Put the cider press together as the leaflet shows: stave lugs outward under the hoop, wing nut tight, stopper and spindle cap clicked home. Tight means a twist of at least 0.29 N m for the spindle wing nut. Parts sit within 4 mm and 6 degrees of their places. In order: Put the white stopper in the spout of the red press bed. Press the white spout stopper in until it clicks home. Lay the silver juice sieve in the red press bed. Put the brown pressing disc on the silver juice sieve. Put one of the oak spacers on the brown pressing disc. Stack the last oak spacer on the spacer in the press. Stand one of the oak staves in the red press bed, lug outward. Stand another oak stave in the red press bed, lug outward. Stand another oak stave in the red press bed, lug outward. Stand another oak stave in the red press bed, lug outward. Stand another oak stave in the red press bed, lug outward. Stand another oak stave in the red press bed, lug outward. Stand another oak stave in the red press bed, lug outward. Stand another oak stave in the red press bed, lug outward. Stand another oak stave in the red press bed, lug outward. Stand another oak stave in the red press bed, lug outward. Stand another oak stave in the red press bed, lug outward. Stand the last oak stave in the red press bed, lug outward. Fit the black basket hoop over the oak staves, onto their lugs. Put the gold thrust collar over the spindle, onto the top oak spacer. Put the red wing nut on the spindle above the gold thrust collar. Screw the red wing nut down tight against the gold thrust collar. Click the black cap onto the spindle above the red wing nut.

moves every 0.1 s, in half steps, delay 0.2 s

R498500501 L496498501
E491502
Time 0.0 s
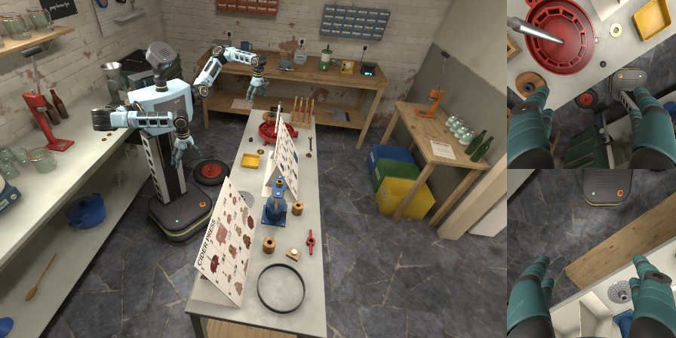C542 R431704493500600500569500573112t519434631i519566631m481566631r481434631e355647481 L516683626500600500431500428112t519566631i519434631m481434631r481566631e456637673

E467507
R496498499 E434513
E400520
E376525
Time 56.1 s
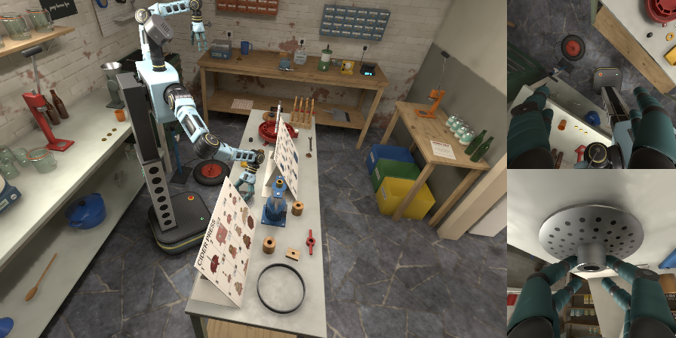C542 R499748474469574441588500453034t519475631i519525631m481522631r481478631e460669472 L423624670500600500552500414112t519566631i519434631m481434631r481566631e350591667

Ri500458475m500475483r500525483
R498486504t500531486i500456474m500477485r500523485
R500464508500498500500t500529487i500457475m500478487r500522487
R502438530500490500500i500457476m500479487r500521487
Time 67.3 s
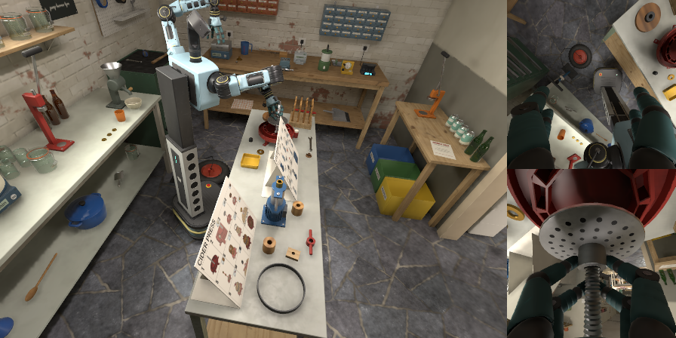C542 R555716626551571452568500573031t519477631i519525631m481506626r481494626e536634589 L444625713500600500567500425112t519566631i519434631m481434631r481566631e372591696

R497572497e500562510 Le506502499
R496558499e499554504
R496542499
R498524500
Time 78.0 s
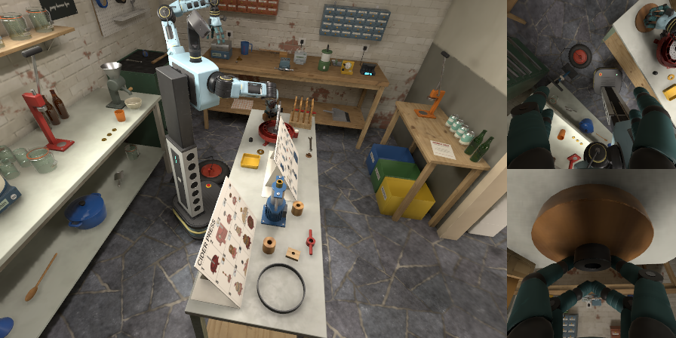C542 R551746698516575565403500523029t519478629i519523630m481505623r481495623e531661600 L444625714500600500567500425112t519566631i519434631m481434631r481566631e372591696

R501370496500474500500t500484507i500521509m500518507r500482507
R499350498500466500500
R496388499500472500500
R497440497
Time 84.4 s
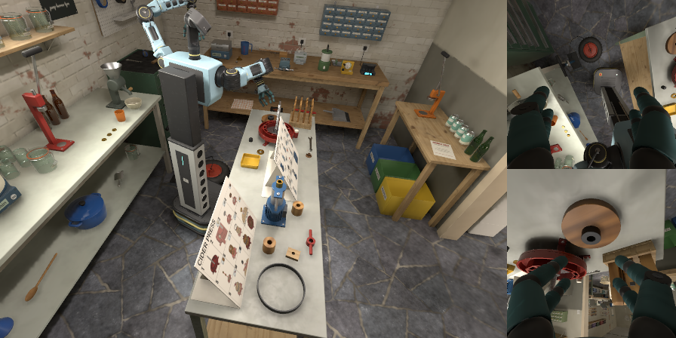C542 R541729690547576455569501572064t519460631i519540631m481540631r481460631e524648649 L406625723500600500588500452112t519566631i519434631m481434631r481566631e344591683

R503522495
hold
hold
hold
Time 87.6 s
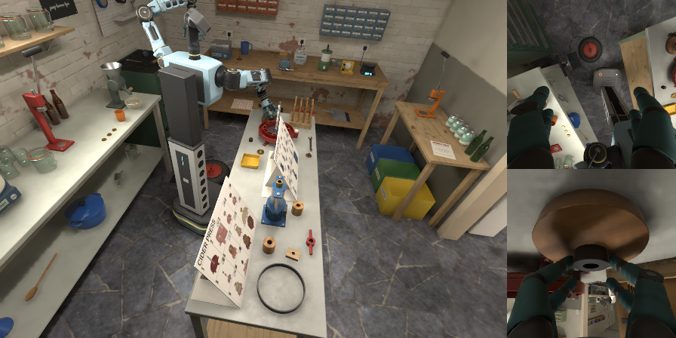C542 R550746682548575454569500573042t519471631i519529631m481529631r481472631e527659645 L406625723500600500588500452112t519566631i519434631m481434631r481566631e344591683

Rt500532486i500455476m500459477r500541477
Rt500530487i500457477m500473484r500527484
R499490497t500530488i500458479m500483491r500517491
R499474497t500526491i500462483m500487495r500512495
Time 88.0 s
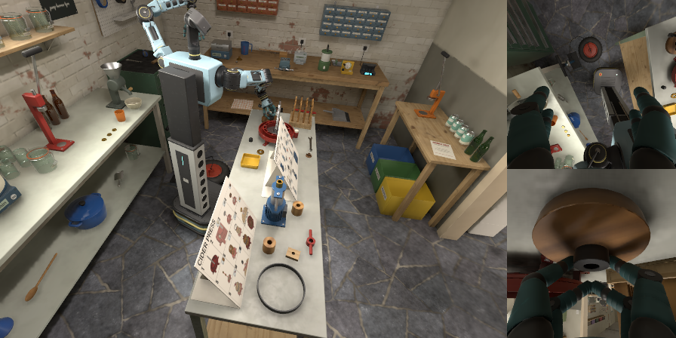C542 R550746682548575454569500573038t519473630i519527631m481505623r481495623e527659645 L406625723500600500588500452112t519566631i519434631m481434631r481566631e344591683

R499454497t500524492i500465485m500490496r500509496
R498438499t500521494i500469488m500494497r500506497
R498414499t500518496i500472491m500497499r500504499
R497382498500502500500t500516496i500475492m500499500r500501500
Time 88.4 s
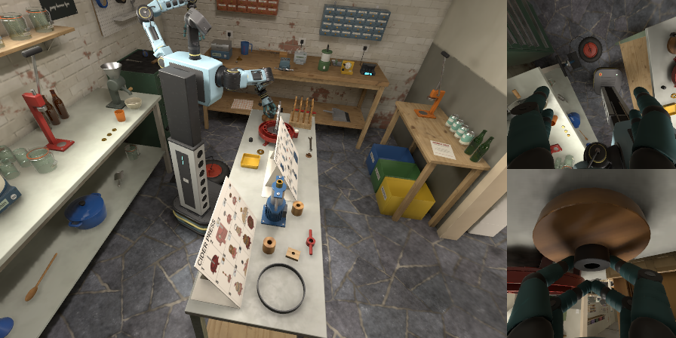C542 R550740682548575455568500573038t519474630i519528631m481506625r481494625e529655644 L406625723500600500588500452112t519566631i519434631m481434631r481566631e344591683

R497356498t500515496i500477493m500501500r500499500
R497338498t499512497i500480494m500504501r500497501
R500334488t499510498i500483496m500506502r500495502
R504332476t500509498i500484496m500506502r500494502
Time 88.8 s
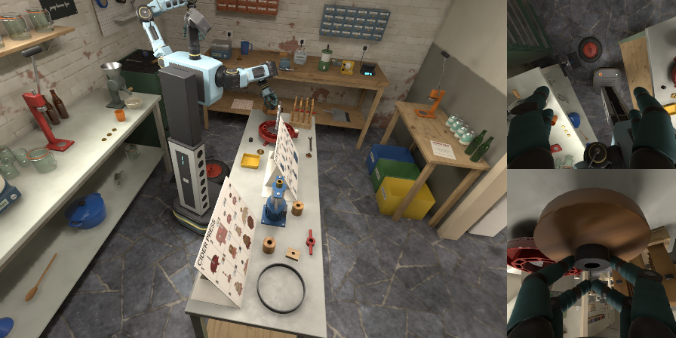C542 R550717682548575455569500573039t519474631i519529631m481508626r481492626e534641639 L406625723500600500588500452112t519566631i519434631m481434631r481566631e344591683

R509340453r500495502
R512352427t500510498i500483496m500501501r500498501
R518370399t500513497i500479494m500497499r500503499
R524386377498504499500t500514497i500477493m500495498r500506498e525452378
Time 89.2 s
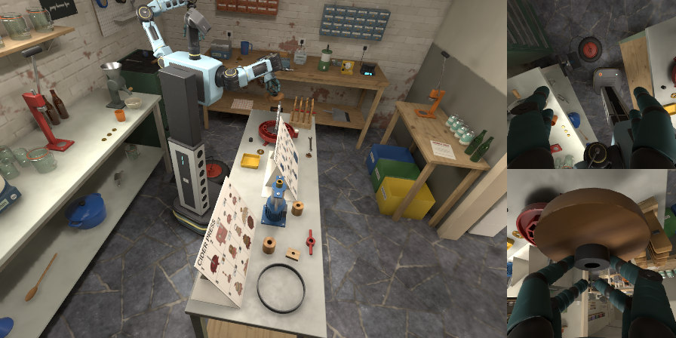C542 R551692677548575455569499573039t519473631i519529631m481513628r481487628e537631631 L406625723500600500588500452112t519566631i519434631m481434631r481566631e344591683

R527404364r500505498e514450370
R526420362t499512497i500479494m500499499r500501499e500450366
R522438376t499510497i500482495m500503501r500497501e490460381
R514454402t500509498i501485496m500506502r500494502e487474407
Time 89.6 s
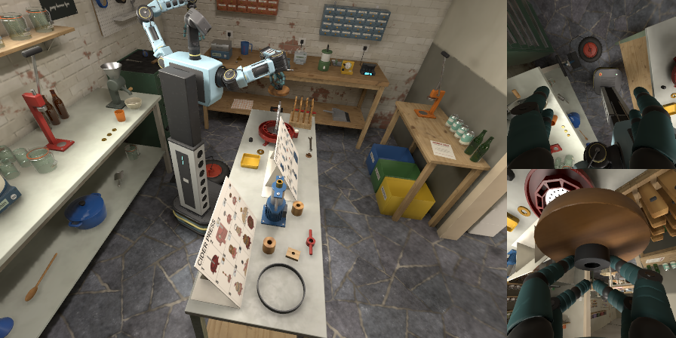C542 R556673656549575455569499572039t519474631i519529631m481509626r481492626e542622609 L406625722500600500588500452112t519566631i519434631m481434631r481566631e344591683

R507472438t500508499i501486497m500506503r500493503e487482444
R501484469t500509498i500484496m500503501r500497501
R499492490t500511497i500481495m500498499r500501499
Ri501483495m500498499
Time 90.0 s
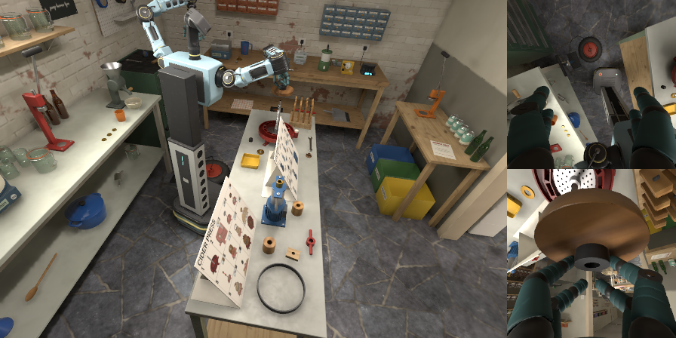C542 R559666639548575455569499572040t519473631i519529631m481514628r481486628e540616589 L406624722500600500588500452112t519566631i519434631m481434631r481566631e344591683

Rr500502500
Ri501482495m500499500r500501500
hold
B499500500
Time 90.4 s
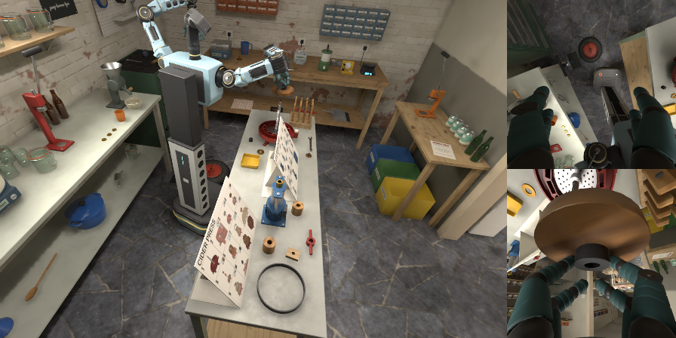C542 R559666639548575454570500572039t519474631i519529631m481512627r481488628e540616589 L406625723500600500588500452112t519566631i519434631m481434631r481566631e344591683

B491497501
B477493502
R494496491500500500500 B467489502
R493494481 B468490502
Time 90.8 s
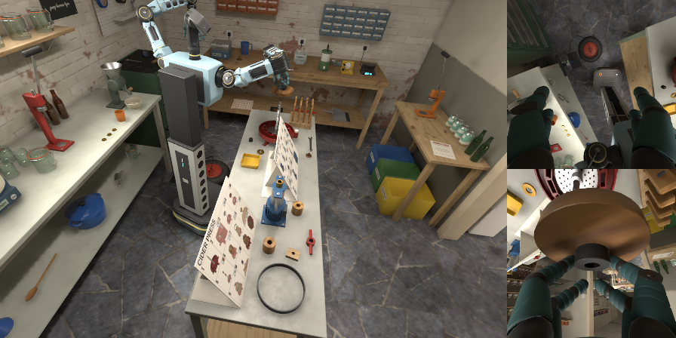C542 R559666638548574453570500572039t519474631i519529631m481512627r481488628e540616588 L406625722500600499588500452112t519566631i519434631m481434631r481566631e344591681

Ri501483496m500501500 B478493502
hold
hold
hold
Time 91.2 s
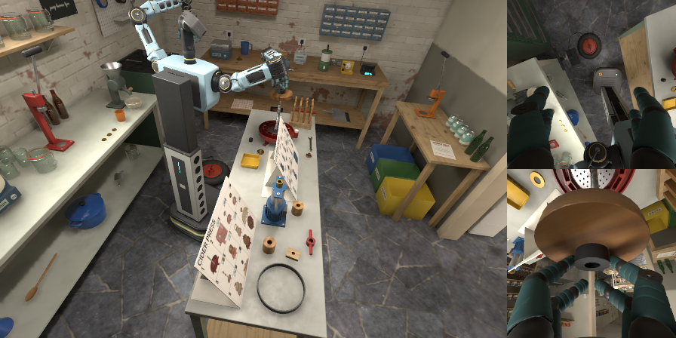C542 R555665622548575455569499572039t519474631i519529631m481512627r481488628e538616576 L402623704500600501588500453112t519566631i519434631m481434631r481566631e341591668

Ri501482495m500499500
hold
hold
hold
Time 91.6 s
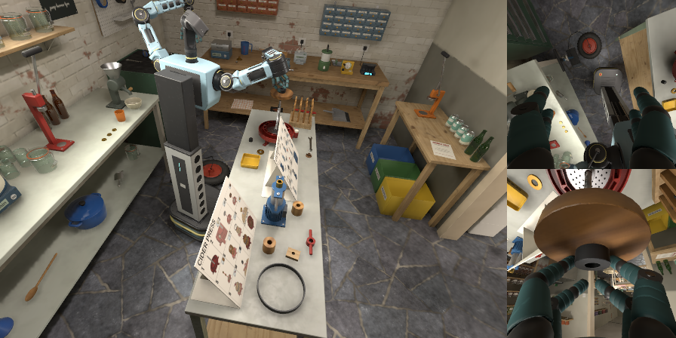C542 R556666628548574453569501572039t519474631i519529631m481512627r481488628e538616576 L403625710500600499588500453112t519566631i519434631m481434631r481566631e341591668

hold
hold
hold
Ri501482495m500501500
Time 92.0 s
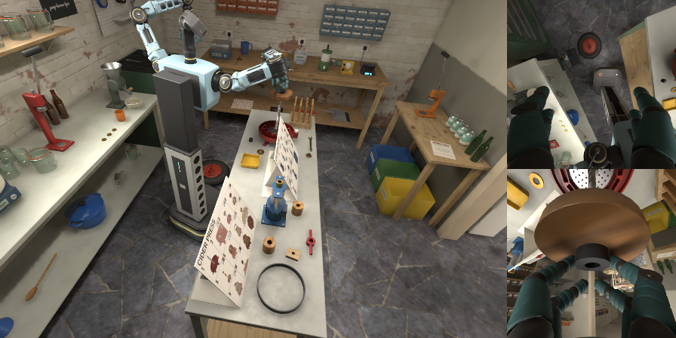C542 R556666626548574454569500572039t519474631i519529631m481512627r481488628e538616576 L403625708500600500588500453112t519566631i519434631m481434631r481566631e341591668

Rt499510498i501482495
R496504492502492501500i501483495
R502518494502478501500i501482495
R506532494502464501500i501482495
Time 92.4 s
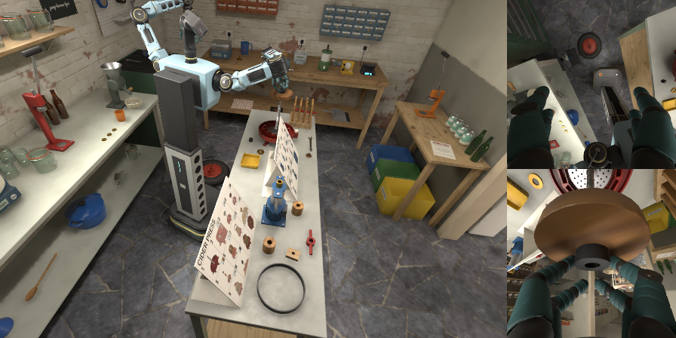C542 R556666626548574454569500572039t519474631i519529631m481512627r481488628e538616576 L403625708500600500588500453112t519566631i519434631m481434631r481566631e341591668

R506536494502460501500i501483495
R503528495502466501500i501483495
R499514494i501483495
R498502496500492500500
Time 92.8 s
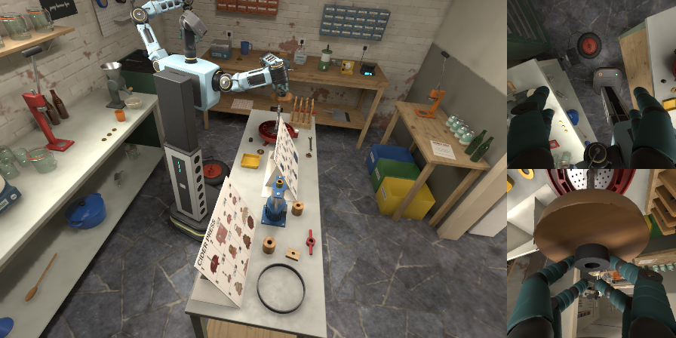C542 R558672626556575465553500585039t518473631i519529631m481513627r481488627e539622571 L403625708500600500588500453112t519566631i519434631m481434631r481566631e341591668

L496500499
hold
hold
hold
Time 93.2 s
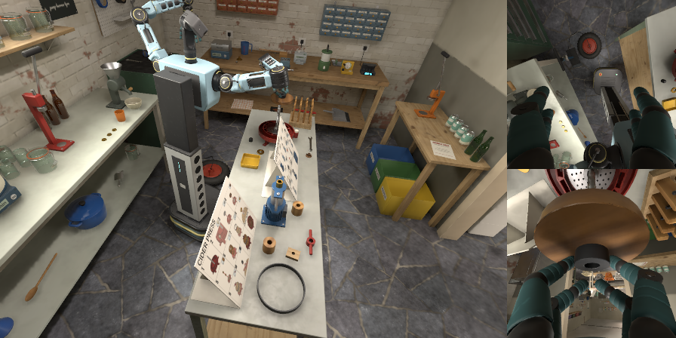C542 R558673626558575468548500588039t518473631i519529631m481513627r481488627e540626568 L403625708500600500588500453112t519566631i519434631m481434631r481566631e341591668

hold
hold
hold
R494496498
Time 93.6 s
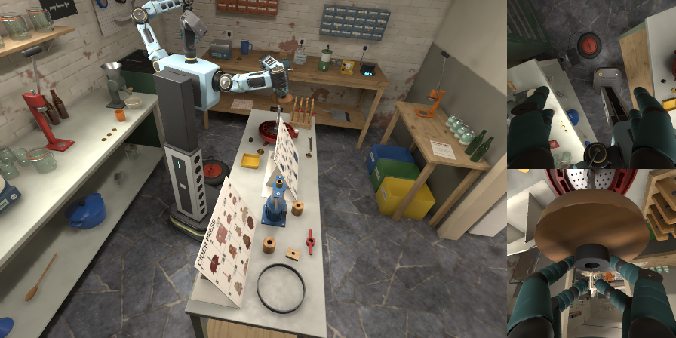C542 R558673626558575468548500588039t518473631i519529631m481513627r481488627e540626568 L403625708500600500588500453112t519566631i519434631m481434631r481566631e341591668

hold
R494496498
hold
hold
hold
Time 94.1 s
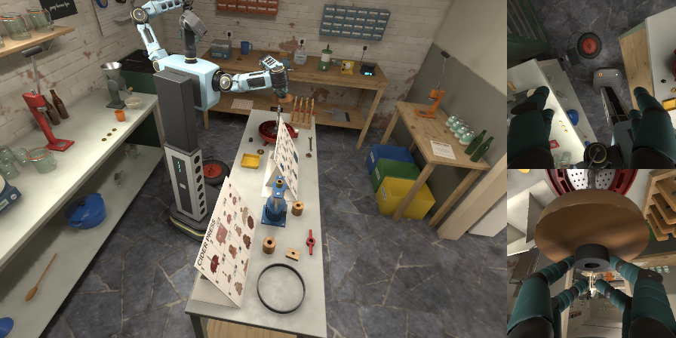C542 R558673625558575468548500588039t518473631i519529631m481513627r481488627e540626568 L403625708500600500588500453112t519566631i519434631m481434631r481566631e341591668

R493498500e502504504
R491500503e504506508
R488502504e503504509
R488502504e503504509
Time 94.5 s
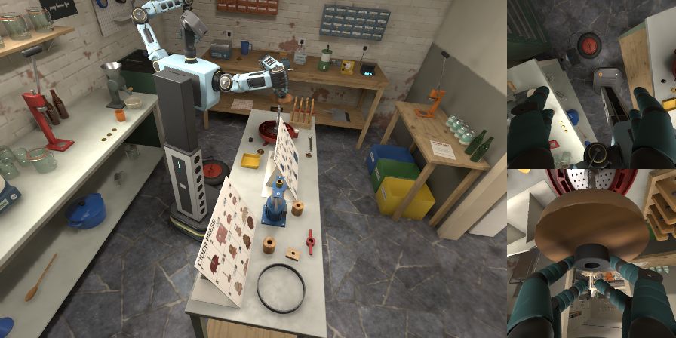C542 R557673626558575468548500588039t518473631i519529631m481513627r481488627e541627568 L403625708500600500588500453112t519566631i519434631m481434631r481566631e341591668

R491504503502500501500e503506507
R493506500e503510502
R496508499e503510502
R497510498e503512502
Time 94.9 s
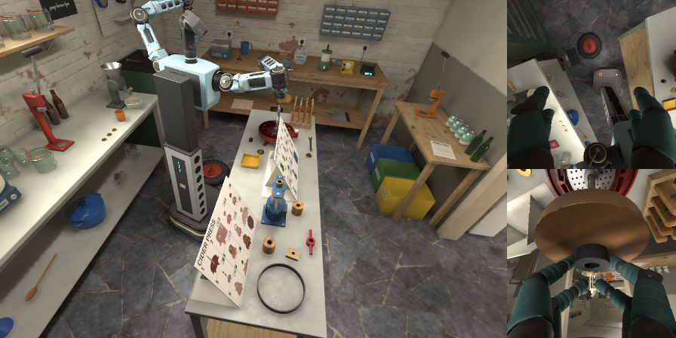C542 R556674627558575468548500588039t518473631i519529631m481513627r481488627e541628569 L403625708500600500588500453112t519566631i519434631m481434631r481566631e341591668

R497510498e503510502
R497510498e502510504
R496510499e503510502
R496508499e502510504
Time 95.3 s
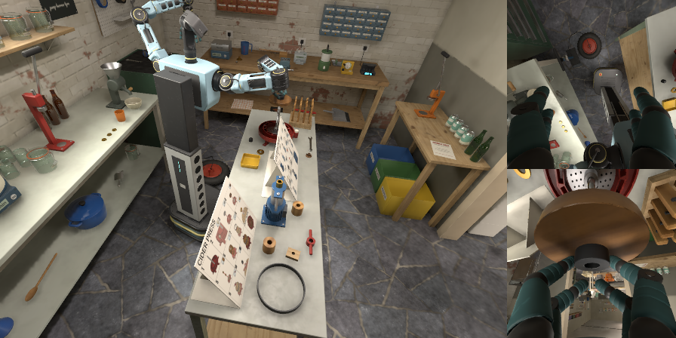C542 R556676627557576469548500588039t518473631i519529631m481513627r481488627e542630569 L403625708500600500588500453112t519566631i519434631m481434631r481566631e341591668

R497510498
R497510498
R497510498
R496508499
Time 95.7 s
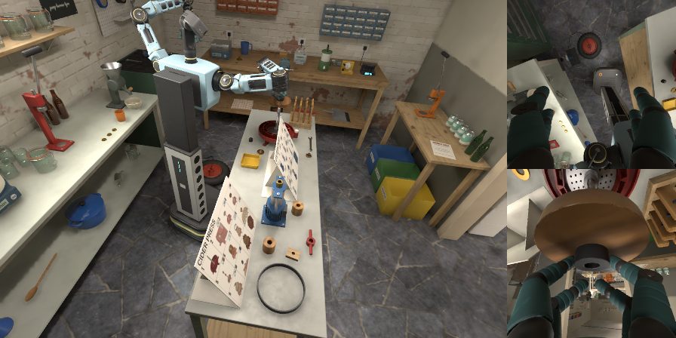C542 R556679627557576469548500588039t518473631i519529631m481513627r481488627e542632570 L403625708500600500588500453112t519566631i519434631m481434631r481566631e341591668

R496510499e502508504
R496508499e502510504
R497506498
hold
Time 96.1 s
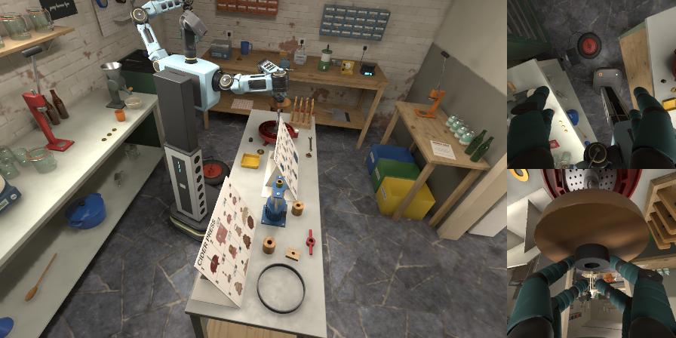C542 R556682627557576469548500588039t518473631i519529631m481513627r481488627e542634570 L403625708500600500588500453112t519566631i519434631m481434631r481566631e341591668

hold
hold
R496516499
R496538499
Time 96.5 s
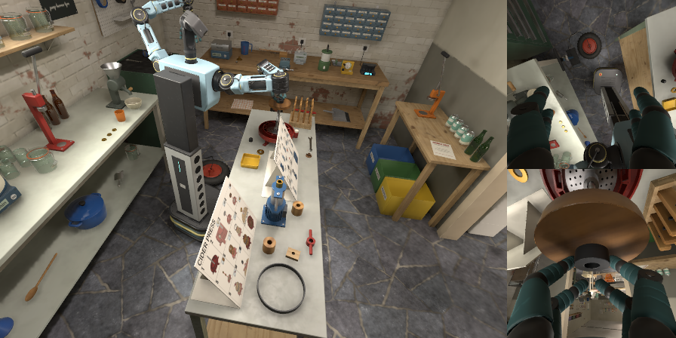C542 R556682626557576469548500588039t518473631i519529631m481513627r481488627e542634570 L403625708500600500588500453112t519566631i519434631m481434631r481566631e341591668

R498560499e505522511
R497572498e506526509
R497578498e506526513
R495580497e504520519
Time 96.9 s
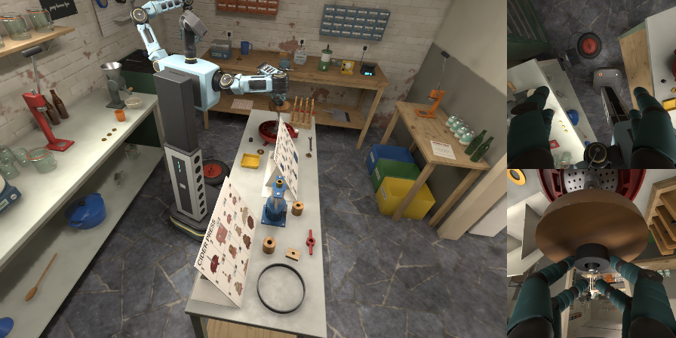C542 R556688627558575468548500588039t518473631i519529631m481513627r481488627e543636571 L403625708500600500588500453112t519566631i519434631m481434631r481566631e341591668

R496580499t501510498i499483496e506522516
R496580499e504522522
R496580499e506524521
R497580498i499483496r500499501e504528522
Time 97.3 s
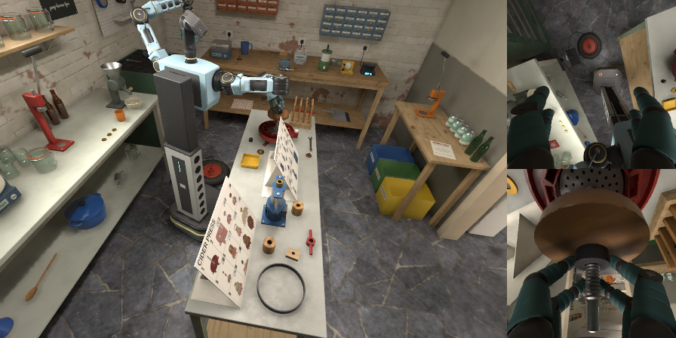C542 R556705627558575468548500588039t519473631i519529631m481513627r481488627e544641574 L403625708500600500588500453112t519566631i519434631m481434631r481566631e341591668

R497574498i499484496m500501501
R495566497t499509498i499485497m500502501r500498501
R496548499i499485496r500498500
R496532499t500508498i499486497m500502501r500498500
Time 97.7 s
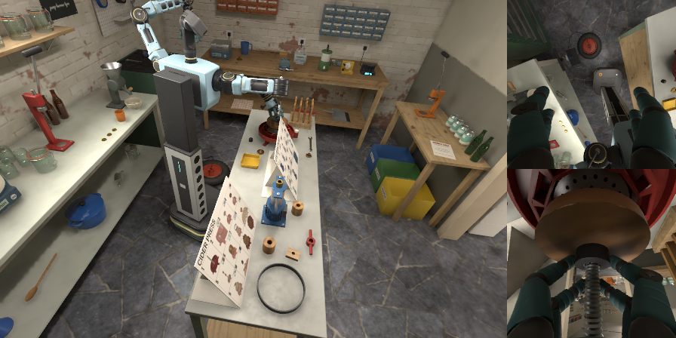C542 R556718626558575468548500588039t519473631i519529631m481513628r481487628e545644578 L403625708500600500588500453112t519566631i519434631m481434631r481566631e341591668

R496516499i499486497m500502501r500498501
Ri499486496m500501500r500499500
Ri499485496
Ri499485496m500499499r500501499
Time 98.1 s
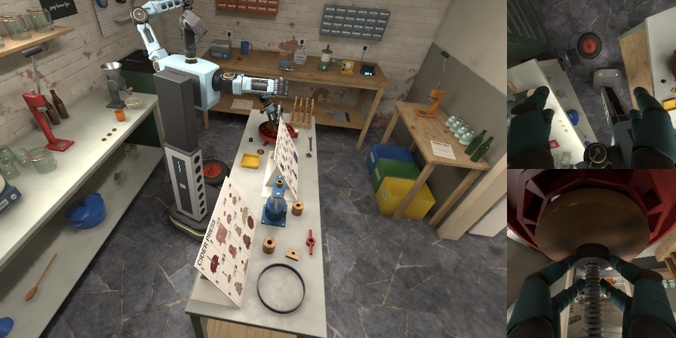C542 R556726627558575468548500588040t519473631i519529631m481515629r481485628e545646581 L403625708500600500588500453112t519566631i519434631m481434631r481566631e341591668

Rt500509498i499483496m500498499r500502499
Rt500507499i499486497
Rt500502499i500495499m500500501r500500501
R497498498t500499500i500501500m500502501r500498501
Rt500497500i500503500m500505501r500495501
Rt500495500i500505500m500506500r500494500
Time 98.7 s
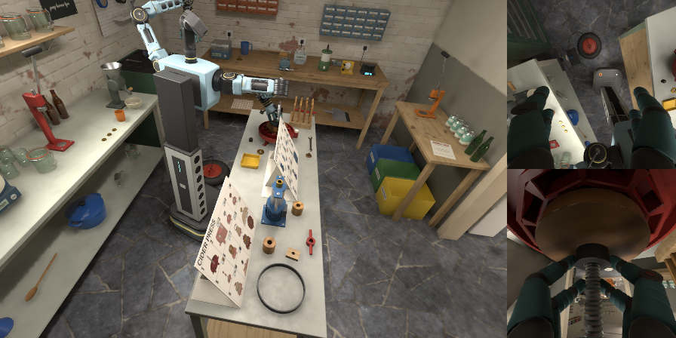C542 R556726627557576469548500588041t519473631i519530631m481514628r481486628e545646580 L403625708500600500588500453112t519566631i519434631m481434631r481566631e341591668

Rt500485500i500515500m500521502r500479502
Rt500489500i500513500m500521502r500479502
Ri500506500
Ri500499499m500509500r500491500
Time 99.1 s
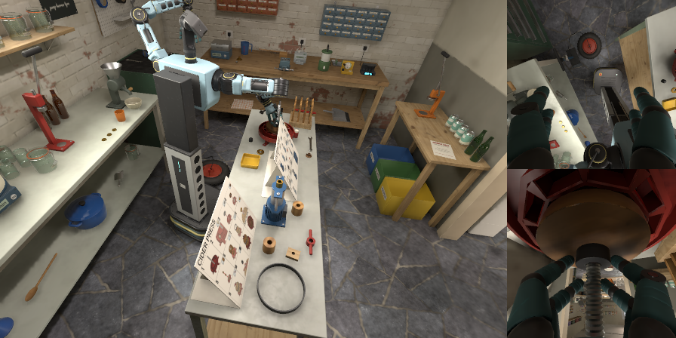C542 R556726626557576469548500588060t519463632i519539632m481526630r481474630e545646580 L403625708500600500588500453112t519566631i519434631m481434631r481566631e341591668

R498498499
R496496499
R486480507i500499500
R472462513m500501500
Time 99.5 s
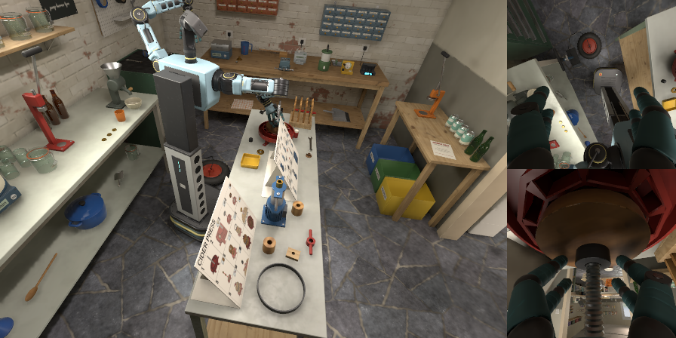C542 R556726626557576469548500588065t519460631i519541631m481538631r481462631e545646580 L403625708500600500588500453112t519566631i519434631m481434631r481566631e341591668

R459444521
R456428523r500499501
R463400519
R478372512498504499500
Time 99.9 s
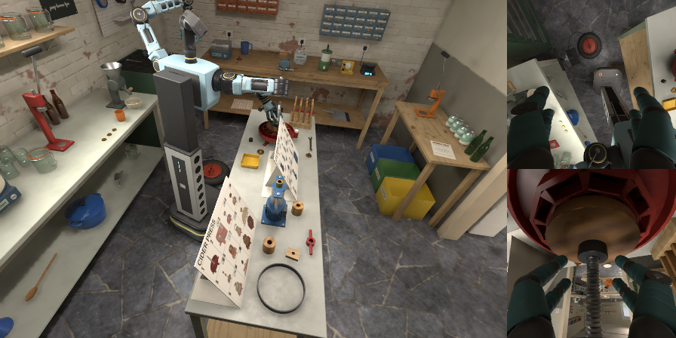C542 R552721629557576469548500588065t519460631i519540631m481539631r481461631e545645581 L403625708500600500588500453112t519566631i519434631m481434631r481566631e341591668

R493352507500516500500
R503350507502534504500e492438509
R508378513504566508500e488418533
R514410519508592510500e484418549
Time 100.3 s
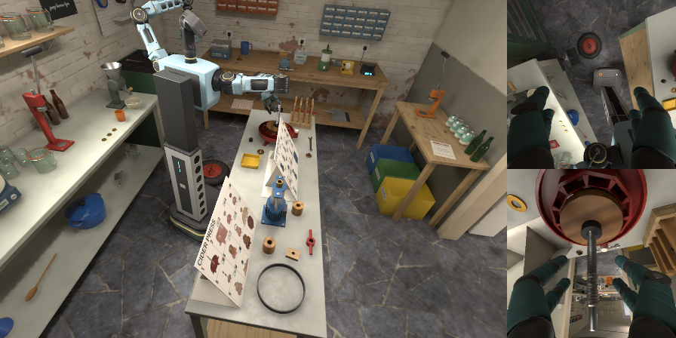C542 R547700632556576468550499587065t519460631i519540631m481540631r481460631e545640580 L403625708500600500588500453112t519566631i519434631m481434631r481566631e341591668

R518440524511608509500e484438552
R518458524513610506500e488462543
R518470519515610503500e492478530
R518476517516610501500
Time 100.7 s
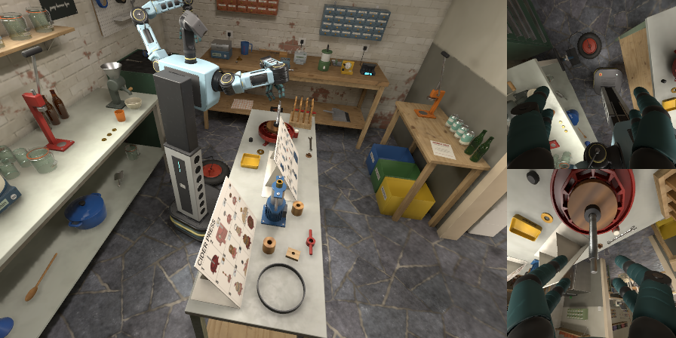C542 R549682635526581448589500546065t519460631i519540631m481540631r481460631e542626588 L403625709500600500588500453112t519566631i519434631m481434631r481566631e341591668

R518480517518612498500
R517484518518616495500
R517488518517620492500
R517490518515622488500
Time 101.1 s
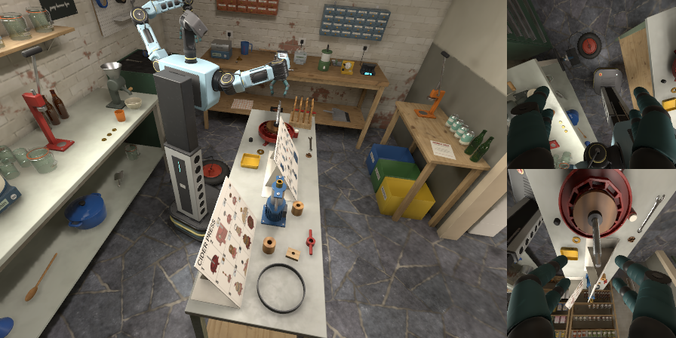C542 R551678638493586449599500487065t519460631i519540631m481540631r481460631e542625590 L403625708500600500588500453112t519566631i519434631m481434631r481566631e341591668

R515490517513624487500e503506459
R513492516511624483500
R512492518508626481500
R511494519505626482500
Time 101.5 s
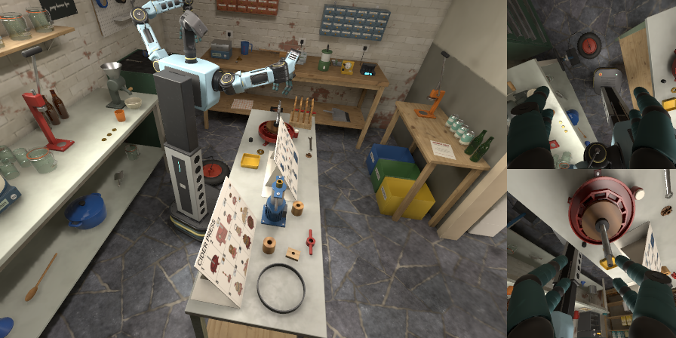C542 R554676642468591473563499423065t519460631i519540631m481540631r481460631e543628586 L403625708500600500588500453112t519566631i519434631m481434631r481566631e341591668

R511494519501626481500
R511496519498626482500
R510498521493626481500
R509498523491626484500e501518484
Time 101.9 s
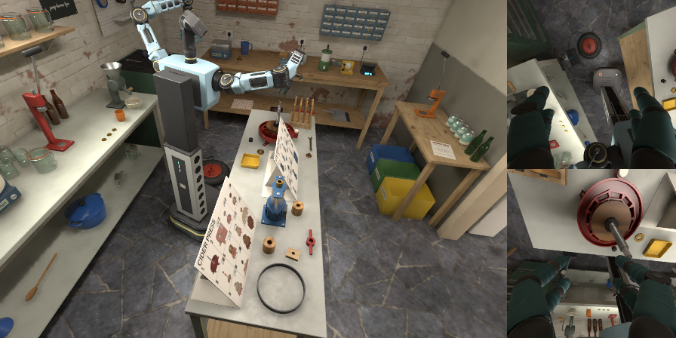C542 R557676647472596505481499402065t519460631i519540631m481540631r481460631e543631573 L403625708500600500588500453112t519566631i519434631m481434631r481566631e341591668

R509500523487626487500e501506498
R509500523486628488500e501492513
R509500526484628492500
R509500526482626495500
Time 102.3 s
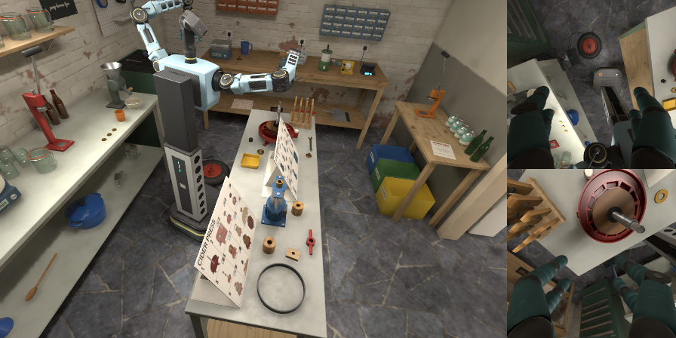C542 R560676651487598514423499436065t519460631i519540631m481540631r481460631e543633571 L403625708500600500588500453112t519566631i519434631m481434631r481566631e341591668

R511502524481622499500
R512502522483616501500
R509500518487596501500
R507500512492570502500
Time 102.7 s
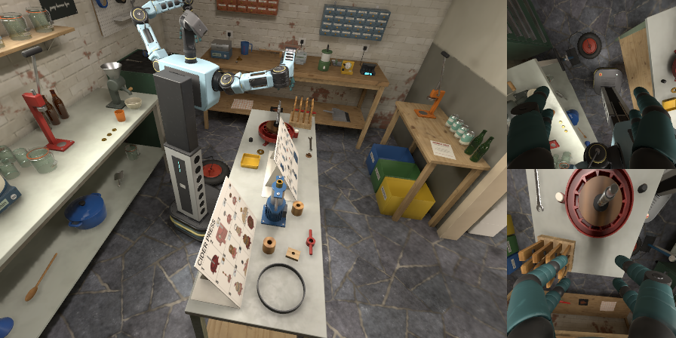C542 R562676656500600506402499517065t519460631i519540631m481540631r481460631e543628580 L403625708500600500588500453112t519566631i519434631m481434631r481566631e341591668

R501498506496538502500
R500498500499516502500
hold
hold
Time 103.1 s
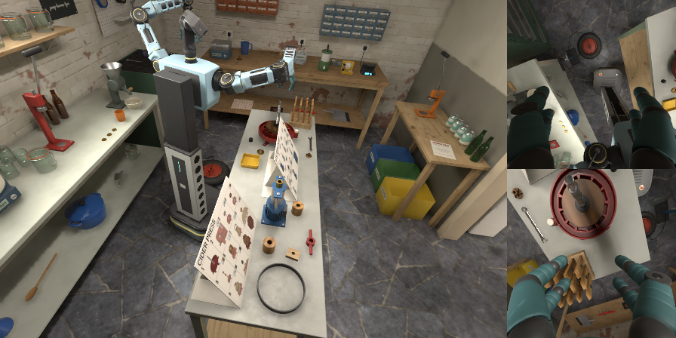C542 R564676658500600500416500555065t519460631i519540631m481540631r481460631e542626584 L403625708500600500588500453112t519566631i519434631m481434631r481566631e341591668

hold
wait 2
B499500500
R497498498 B496499500
B492498500
